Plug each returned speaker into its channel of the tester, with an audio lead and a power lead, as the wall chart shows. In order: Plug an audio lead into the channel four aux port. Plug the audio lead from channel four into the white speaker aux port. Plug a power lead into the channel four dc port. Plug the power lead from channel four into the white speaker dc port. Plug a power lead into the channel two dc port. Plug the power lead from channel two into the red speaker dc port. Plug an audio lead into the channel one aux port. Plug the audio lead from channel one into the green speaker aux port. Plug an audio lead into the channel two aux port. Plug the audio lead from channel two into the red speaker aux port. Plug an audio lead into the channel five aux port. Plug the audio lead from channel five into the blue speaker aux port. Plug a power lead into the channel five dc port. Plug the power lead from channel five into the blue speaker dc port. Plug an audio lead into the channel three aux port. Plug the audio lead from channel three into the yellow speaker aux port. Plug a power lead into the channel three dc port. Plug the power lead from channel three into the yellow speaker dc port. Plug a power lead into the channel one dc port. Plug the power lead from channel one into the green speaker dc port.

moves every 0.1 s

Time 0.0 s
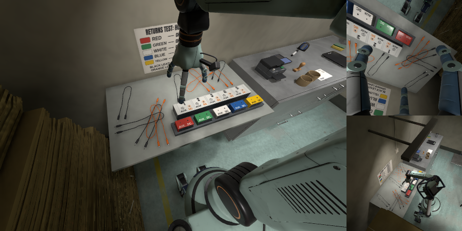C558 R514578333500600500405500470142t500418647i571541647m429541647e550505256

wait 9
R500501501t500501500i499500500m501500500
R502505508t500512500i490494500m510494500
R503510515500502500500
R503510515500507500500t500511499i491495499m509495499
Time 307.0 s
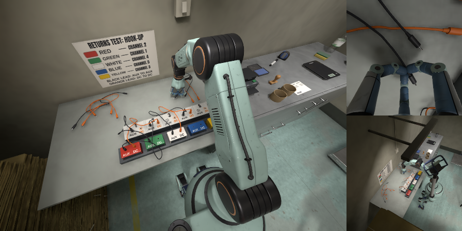C558 R511655393500600500491500400000t500498632i510507632m492505631e530546324

R500485500t500507495m508495494
R500490500
hold
R500500500
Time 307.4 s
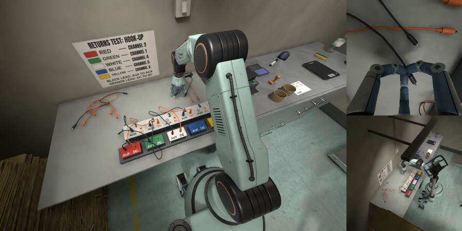C558 R511651393500600500491500400000t500498632i511507632m492505631e531544322

hold
hold
R498490502t500508494i489492492m510494493
R496479504t500509493i488492491m511494492
R494470506501501501500i487492490
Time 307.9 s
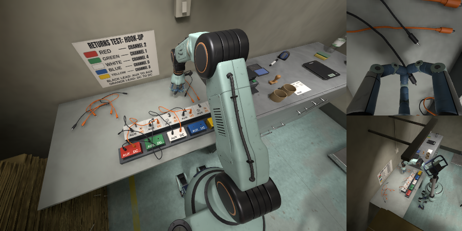C558 R511647394500600500491500400000t500498632i510507632m492505631e531543321

R494464507503502501500
R493458508507503502500i487491490m511493491
R492452508510505504500
R491448508512506506500
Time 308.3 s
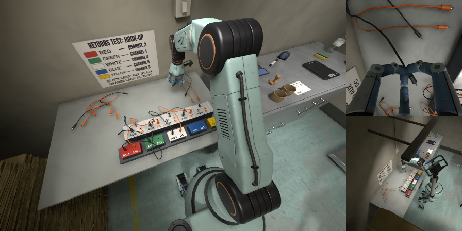C558 R507629398497600509486509401000t500498632i510507632m492505631e532535315

R491447508513506507500t500510493
R492448507513506507500
R493447507513506507500
R493447506513506507500
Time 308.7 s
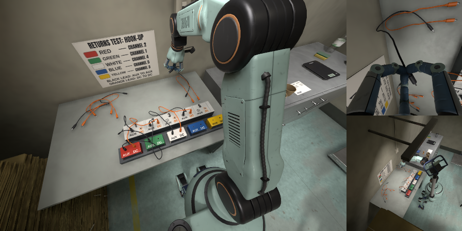C558 R504606402489595529476526407000t500498632i510507632m492505631e535524303

R494447506512506507500
R495447505512506508500
R495447505513506508500
R496448504512506508500
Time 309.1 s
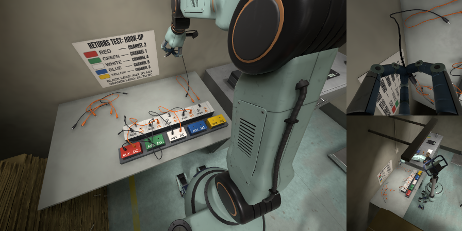C558 R501583404482586548464539416000t500498632i510507632m492505631e538517293

R496448503512505509500
R497447503512505510500
R498447502512505510500
R498447502512505509500
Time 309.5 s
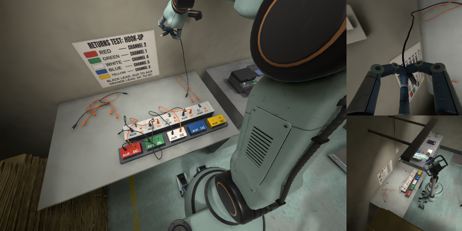C558 R500563406476575562453547425000t500498632i510507632m492505631e541512284

R498447501512505509500
R498447501512505510500
R499447501512504511500
R499447501512504511500
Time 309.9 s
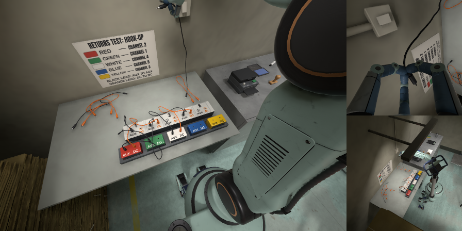C558 R499537407471557577439551439000t500498632i510507632m492505631e543510277

R500447500512504511500
R499447500512503511500
R500447500512503511500
R500448500511503511500t500511491i486491488m513492489
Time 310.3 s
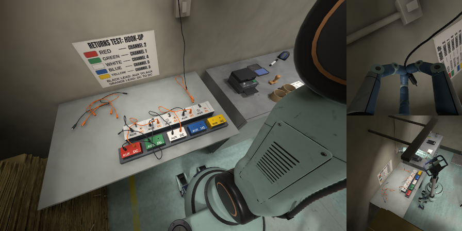C558 R499513407468538587428550452000t500498633i510507632m492505632e544508272

R500447500511502511500
R500447500512502512500t500513489i483489486m515491487
R500448500512502512500t500511491i485490488m513492489
R500449500512501511500
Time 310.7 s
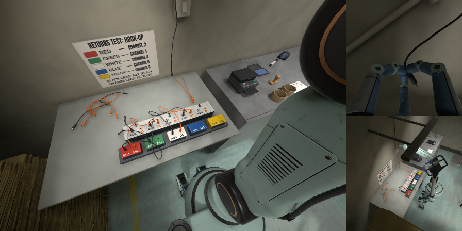C558 R499490407466517593419544462000t500498633i510507632m492505632e544508272

R500451500511501511500
R500457500510501510500t500513489i483489486m515491487
R499463500509500509500t500515487i480488483m518490484
R500470500508500507500t500517485i478486480m520488481
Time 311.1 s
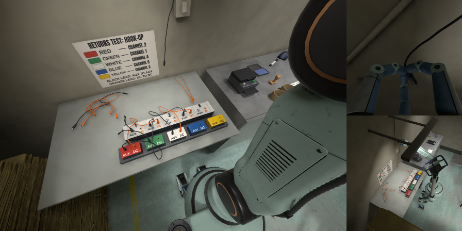C558 R498470407466499594412537469000t500498633i510507632m492505632e544509274

R500477500506500506500t500514488i482488485m516490485
R500488500t500510492i487491490m511493490
R500496500502500501500
hold
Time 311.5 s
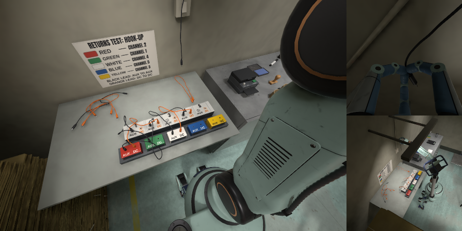C558 R499464407466492594411534471000t500498633i511507632m492505632e543509276

hold
hold
hold
hold
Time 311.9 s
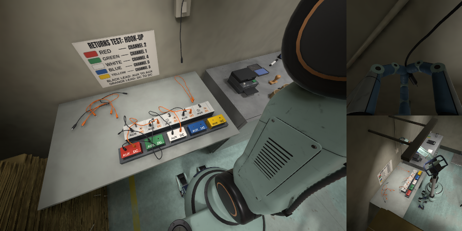C558 R499464407466491594411534471000t500498633i511507632m492505632e543509276

hold
hold
hold
hold
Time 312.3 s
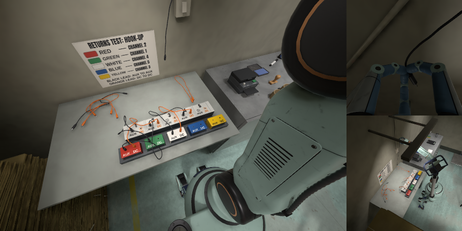C558 R499464407466491594411534471000t500498633i511507632m492505632e543509276

hold
hold
hold
hold
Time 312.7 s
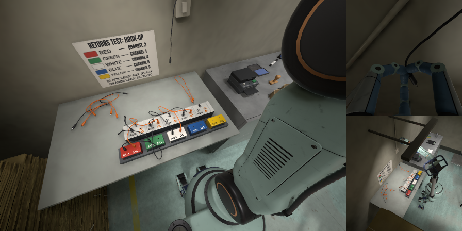C558 R499464407466491594411534471000t500498633i511507632m492505632e543509276

hold
hold
hold
hold
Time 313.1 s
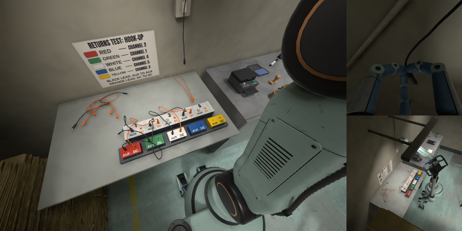C558 R499464407466491594411534471000t500498633i511507632m492505632e543509276

hold
hold
hold
hold
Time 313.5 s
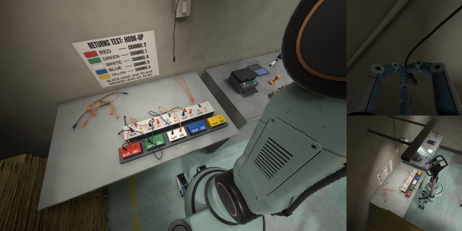C558 R499464407466491594411534471000t500498633i511507632m492505632e543509276

hold
hold
hold
hold
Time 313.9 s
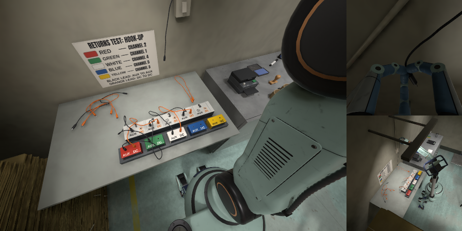C558 R499464407466491594411534471000t500498633i511507632m492505632e543509276

hold
hold
hold
hold
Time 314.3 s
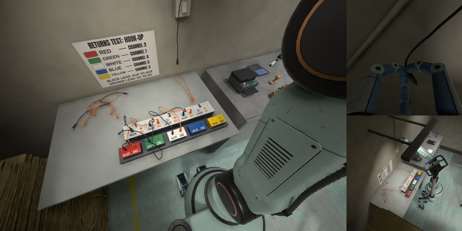C558 R499464407466491594411534471000t500498633i511507632m492505632e543509276

hold
hold
hold
hold
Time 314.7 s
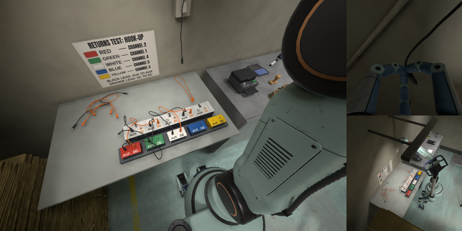C558 R499464407466491594411534471000t500498633i511507632m492505632e543509276

hold
hold
hold
hold
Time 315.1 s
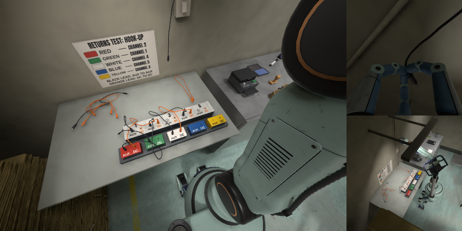C558 R499464407466491594411534471000t500498633i511507632m492505632e543509276

hold
hold
hold
hold
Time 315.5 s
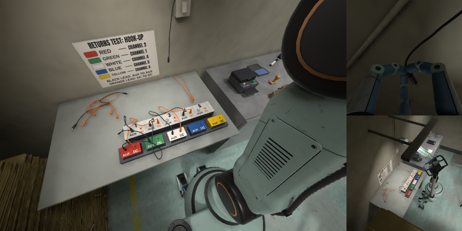C558 R499464407466491594411534471000t500498633i511507632m492505632e543509276

hold
hold
hold
hold
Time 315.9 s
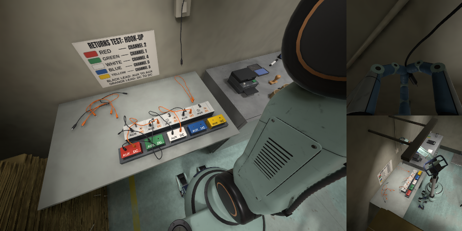C558 R499464407466491594411534471000t500498633i511507632m492505632e543509276

hold
hold
hold
hold
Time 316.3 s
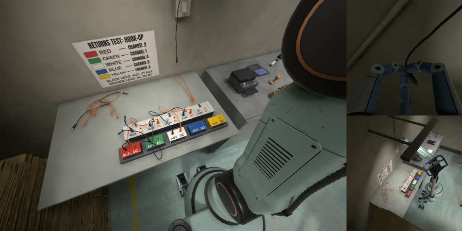C558 R499464407466491594411534471000t500498633i511507632m492505632e543509276

hold
hold
hold
hold
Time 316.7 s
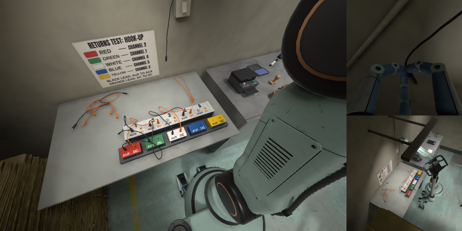C558 R499464407466491594411534471000t500498633i511507633m492505632e543509276

hold
hold
hold
hold
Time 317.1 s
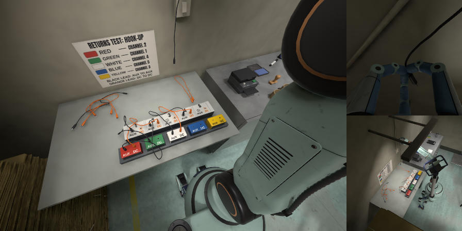C558 R499464407466491594411534471000t500498633i511507633m492505632e543509276

hold
hold
hold
hold
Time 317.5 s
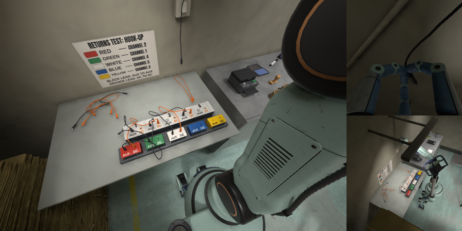C558 R499464407466491594411534471000t500498633i511507633m492505632e543509276

hold
hold
hold
hold
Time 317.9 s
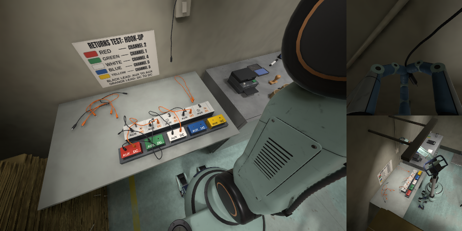C558 R499464407466491594411534471000t500498633i511507633m492505632e543509276

hold
hold
hold
hold
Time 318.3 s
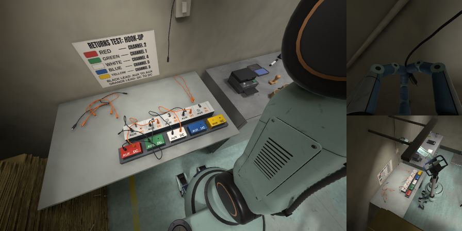C558 R499464407466491594411534471000t500498633i511507633m492505632e543509276

hold
hold
hold
hold
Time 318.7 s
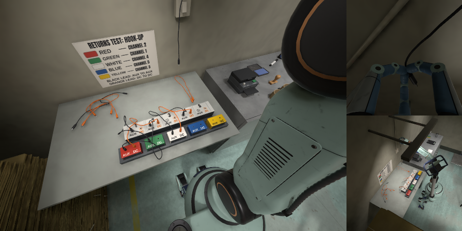C558 R499464407466491594411534471000t500498633i511507633m492505632e543509276

hold
hold
hold
hold
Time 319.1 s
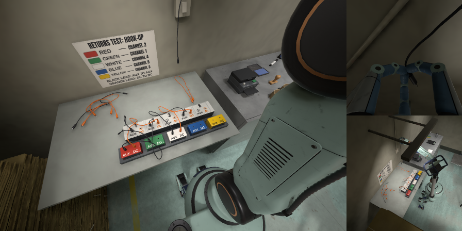C558 R499464407466491594411534471000t500498633i511507633m492505632e543509276

hold
hold
hold
hold
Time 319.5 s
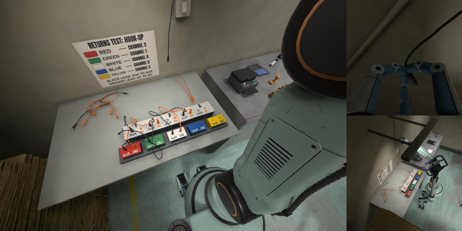C558 R499464407466491594411534471000t500498633i511507633m492505632e543509276

hold
hold
hold
hold
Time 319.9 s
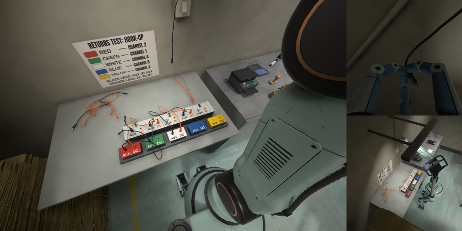C558 R499464407466491594411534471000t500498633i511507633m492505632e543509276

hold
hold
hold
hold
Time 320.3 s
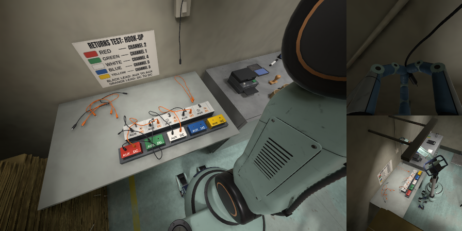C558 R499464407466491594411534471000t500498633i511507633m492505632e543509276

hold
hold
hold
hold
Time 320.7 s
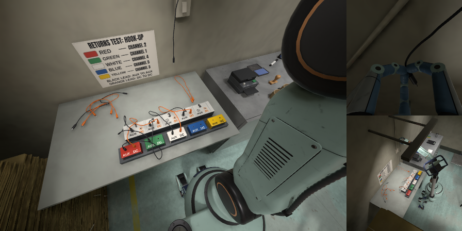C558 R499464407466491594411534471000t500498633i511507633m492505632e543509276

hold
hold
hold
hold
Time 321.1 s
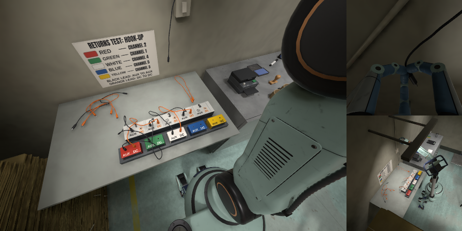C558 R499464407466491594411534471000t500498633i511507633m492505632e543509276

hold
hold
hold
hold
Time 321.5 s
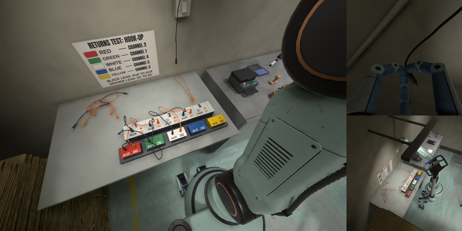C558 R499464407466491594411534471000t500498633i511507633m492505632e543509276

hold
hold
hold
hold
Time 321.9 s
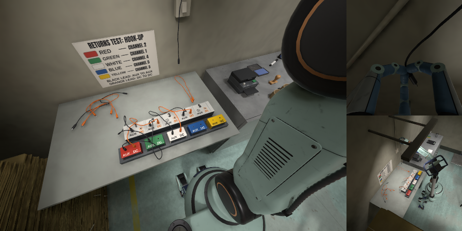C558 R499464407466491594411534471000t500498633i511507633m492505632e543509276

Ri486491489
hold
hold
hold
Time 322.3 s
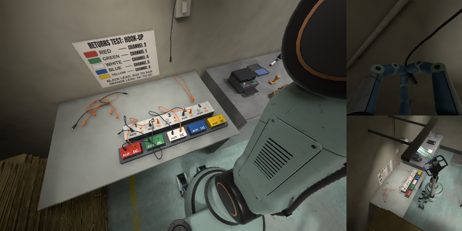C558 R499464407466491594411534471000t500498633i511507633m492505632e543509276

hold
hold
hold
hold
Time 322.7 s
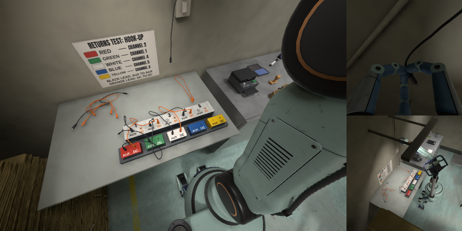C558 R499464407466491594411534471000t500498633i511507633m492505632e543509276

hold
hold
hold
hold
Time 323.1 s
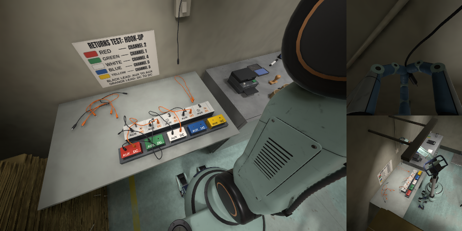C558 R499464407466491594411534471000t500498633i511507633m492505632e543509276

hold
hold
hold
hold
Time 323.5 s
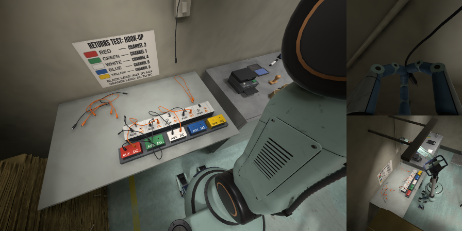C558 R499464407466491594411534471000t500498633i511507633m492505632e543509276

hold
hold
hold
R499501500
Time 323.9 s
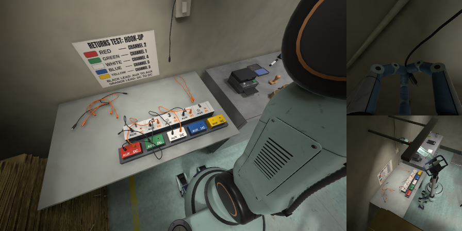C558 R499464407466491594411534471000t500498633i511507633m492505632e543509276

R496507500499500501500
R492514501497499502500
R490517501494498505500
R490519501491497507500
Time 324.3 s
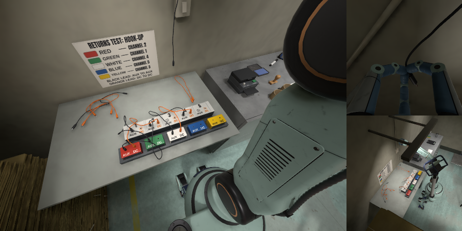C558 R496469408465494594410529468000t500498633i511507633m492505632e543509275

R488521501489496509500
R486524502487496511500
R486526502486496511500t500512491i485490488m513492489
R486527501486496511500
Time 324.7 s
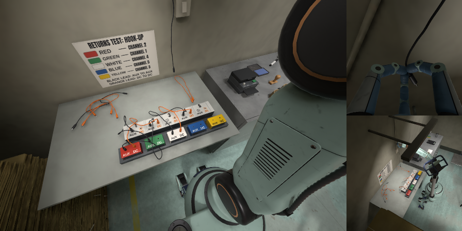C558 R491478408461504592409511461000t500498633i511507633m492505632e542510276

R486527501486496511500t500511491i485491488
R486527501486497511500i486491489m512493490
R487529501485497510500t500512491i484490488m513492489
R488529500485498510500t500511492i486491489m512492490
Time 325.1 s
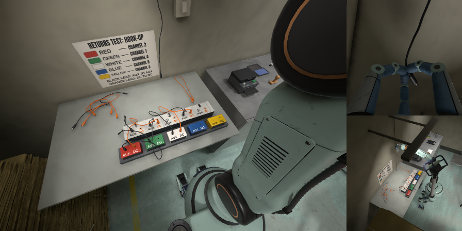C558 R484492409454517587411485456000t500499633i511507633m492505632e541510278

R490528499485498510500t500512491i484490488m513492489
R491528498484498510500t500511491i485490488
R493529497484499510500i485491488m512492489
R494529497484500509500t500512490i484490487m513491488
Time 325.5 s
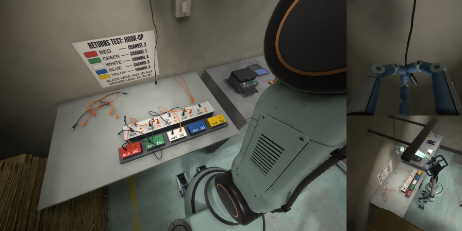C558 R480504408449529581416461461000t500499633i511507633m492505632e541511279

R497529495484501509500t500514488i481489484m516490485
R501529493484501509500t500513489i482489485m515490486
R507526490484502509500t500512490i484490487m513491488
R511524489484503508500t500514488i482489484m516490485
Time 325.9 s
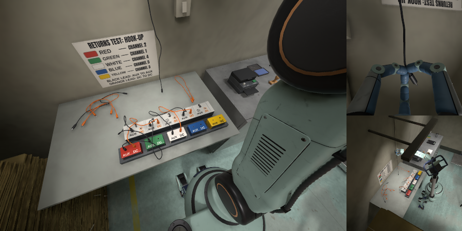C558 R480517404446539574423442474000t500499633i511507633m492506632e542510278

R513523488484504508500t500515486i479487481m518489483
R514524488484505508500t500517484i477486478m520487480
R514523488484505508500t500519482i475485475m522486477
R514523488484505509500t500517484i477486478m520487479
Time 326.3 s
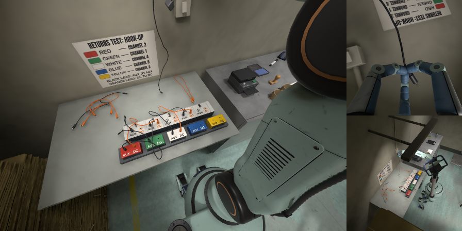C558 R486527399445549568430429494000t500499633i510507633m493506632e544509275

R514523488485505509500t500519482i475485475m522486476
R513522488485505508500t500517485i477486479m520487480
R513522489484506508500t500514488i481489484m516489485
R513523489484506508500t500511491i484490488m513491489
